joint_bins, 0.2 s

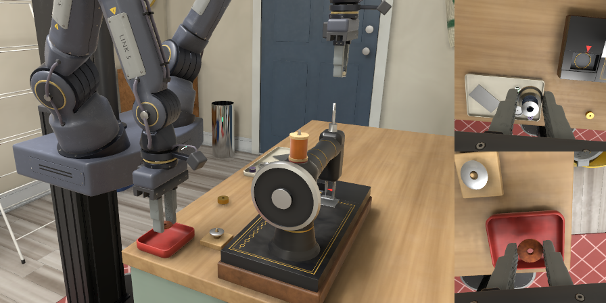R joints -13 34 -25 130 -21 16 11, 357 -236 52, 0 0 -100, 2 -100 0, 29. L joints -13 31 -7 72 -17 79 10, 562 211 301, 0 0 -100, 0 -100 0, 29. Torso joints 530. Base. Camera 814 -787 434, -47 82 -32, 87 49 -1

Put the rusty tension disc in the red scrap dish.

127 136 128 128 129 120 130 48 128 128 128 128 128 128 128 44 128 128 128 128
